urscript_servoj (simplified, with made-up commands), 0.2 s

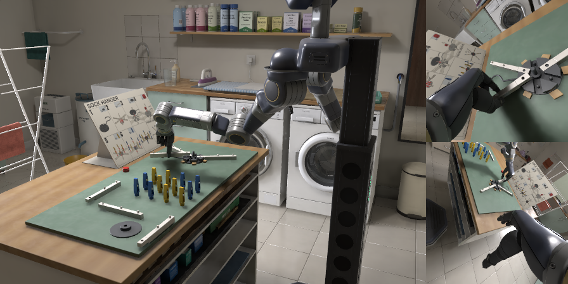R joints 106 43 -50 111 86 -116 -53, 270 -402 172, 0 0 -100, 71 71 0, 96, tips 15 -12 123, 21 106 124, 4 106 125, -13 107 122, -28 104 102. L joints -31 55 49 54 -2 -79 -72, 626 16 52, 7 -2 -100, -47 88 -5, 3, tips 16 -33 124, 17 -57 126, 6 -45 63, -11 -43 56, -22 -42 51. Torso joints 613. Base. Camera -248 1390 603, 42 -86 -30, -90 -43 -1
right: servoj([1.8572, 0.7576, -0.8677, 1.9418, 1.5044, -2.0187, -0.9191])
right: rq_move(0)
right: set_thumb([0.015, -0.012, 0.123])
right: set_index([0.021, 0.106, 0.124])
right: set_middle([0.004, 0.106, 0.125])
right: set_ring([-0.013, 0.107, 0.122])
right: set_little([-0.028, 0.104, 0.102])
left: servoj([-0.5344, 0.9586, 0.8637, 0.9482, -0.0379, -1.3821, -1.2642])
left: rq_move(246)
left: set_thumb([0.016, -0.033, 0.124])
left: set_index([0.017, -0.057, 0.126])
left: set_middle([0.006, -0.045, 0.063])
left: set_ring([-0.011, -0.043, 0.056])
left: set_little([-0.022, -0.042, 0.051])
set_torso([0.613])
set_base([0.000, 0.000, 0.0000])

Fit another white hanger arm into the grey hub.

left: servoj([-0.5297, 0.9508, 0.8577, 0.9322, -0.0302, -1.3606, -1.2914])
left: rq_move(255)
left: set_thumb([0.017, -0.041, 0.121])
left: set_index([0.018, -0.048, 0.123])
left: set_ring([-0.011, -0.043, 0.055])
set_base([0.000, 0.000, 0.0001])
